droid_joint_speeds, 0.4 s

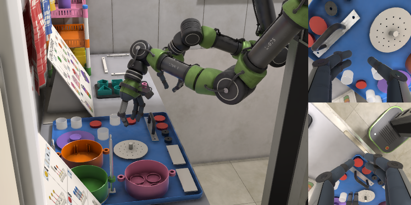R joints -2 -29 141 -26 -81 -141, 316 -261 124, 0 0 -100, -76 64 1, 21, tips 0 -20 145, 12 19 146, -12 19 146. L joints -48 24 75 -41 -98 -94, 490 -124 70, 0 0 -100, 71 70 0, 34, tips 0 26 145, 12 -25 146, -12 -25 146. Torso joints 661. Base. Camera 660 1103 761, -18 -87 -45, -98 19 2

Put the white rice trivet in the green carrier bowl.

[0.00, 0.00, 0.00, 0.00, 0.00, 0.00, 0.83, 0.000, 0.000, 0.000, 0.000, 0.000, 0.000, 0.000, 0.000, 0.000, 0.16, -0.18, 0.28, 0.00, 0.03, -0.18, 0.73, 0.000, 0.000, 0.000, 0.000, 0.000, 0.000, 0.000, 0.000, 0.000, 0.000, 0.000, 0.000, 0.000]
